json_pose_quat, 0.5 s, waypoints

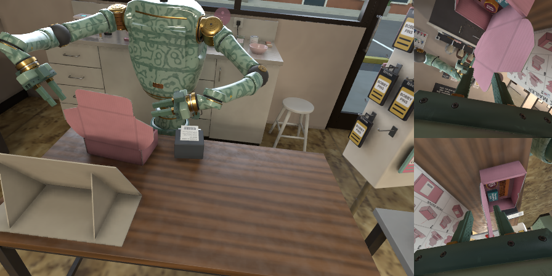R 618 -165 232, -4 57 -82, -100 -7 0, 40. L 537 182 234, 32 -91 -26, 90 37 -21, 36. Base. Camera 1264 559 686, -80 -20 -57, -29 95 8
{"right": {"position": [0.618, -0.165, 0.232], "rotation": [0.202, -0.699, 0.650, 0.218], "gripper": 0.040}, "left": {"position": [0.537, 0.182, 0.234], "rotation": [0.455, 0.387, 0.693, -0.404], "gripper": 0.036}, "base": [0.000, 0.000, 0.000]}

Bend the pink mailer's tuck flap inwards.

{"right": {"position": [0.619, -0.166, 0.231]}, "left": {"position": [0.601, 0.166, 0.268], "rotation": [0.513, 0.475, 0.522, -0.489]}}
